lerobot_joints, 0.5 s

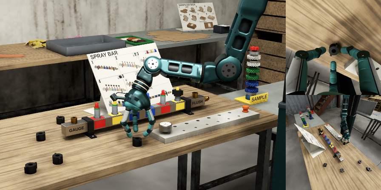R joints -34 9 88 28 -68 133, 390 266 55, 0 0 -100, -22 -97 0, 47, tips 0 -32 152, 28 16 152, -28 16 152. Torso joints 823. Base. Camera -575 1468 647, 59 -76 -28, -79 -62 0
{"j1.pos": -33.9, "j2.pos": 9.2, "j3.pos": 88.2, "j4.pos": 28.0, "j5.pos": -68.3, "j6.pos": 133.1, "grip.pos": 32, "thumb_x.pos": 0.0, "thumb_y.pos": -32.1, "thumb_z.pos": 152.4, "index_x.pos": 27.7, "index_y.pos": 16.0, "index_z.pos": 152.4, "middle_x.pos": -27.6, "middle_y.pos": 15.9, "middle_z.pos": 152.3, "t1.pos": 823.4, "forward.pos": 0.0, "left.pos": 0.0, "turn_left.pos": 0.0}

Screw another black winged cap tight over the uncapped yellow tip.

{"j1.pos": -33.3, "j2.pos": 9.9, "j3.pos": 81.4, "j4.pos": 31.0, "j5.pos": -64.8, "j6.pos": 126.4, "grip.pos": 23, "thumb_x.pos": 0.0, "thumb_y.pos": -24.1, "thumb_z.pos": 152.4, "index_x.pos": 22.6, "index_y.pos": 12.9, "index_z.pos": 152.4, "middle_x.pos": -22.5, "middle_y.pos": 12.9, "middle_z.pos": 152.3, "t1.pos": 823.4, "forward.pos": 0.0, "left.pos": 0.0, "turn_left.pos": 0.0}
